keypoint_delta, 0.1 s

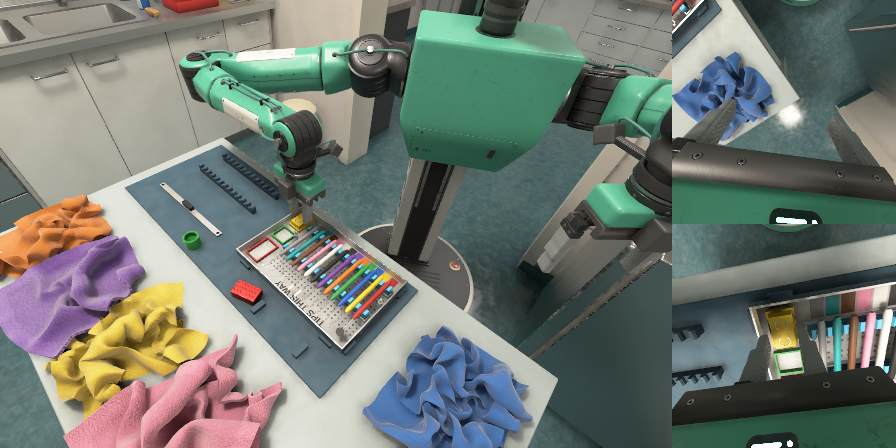R -54 548 542, 0 100 0, 73 0 -68, 33. L 362 347 269, 1 100 0, 100 -1 3, 110. Base. Camera 598, 4 73 68, 100 -5 0

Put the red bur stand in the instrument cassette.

R483487466472500522531500478 B500500500
